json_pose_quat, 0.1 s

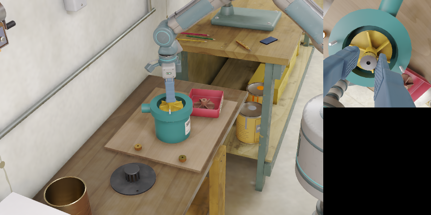R 631 139 182, -1 -1 -100, 52 -86 0, 31. Base. Camera -58 1294 1017, 45 -70 -55, -86 -50 -6
{"arm": {"position": [0.631, 0.139, 0.182], "rotation": [0.003, 0.963, 0.268, -0.004], "gripper": 0.031}, "base": [0.000, 0.000, 0.000]}

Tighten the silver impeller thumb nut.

{"arm": {"position": [0.635, 0.143, 0.182], "rotation": [-0.002, 0.893, 0.451, -0.005]}}
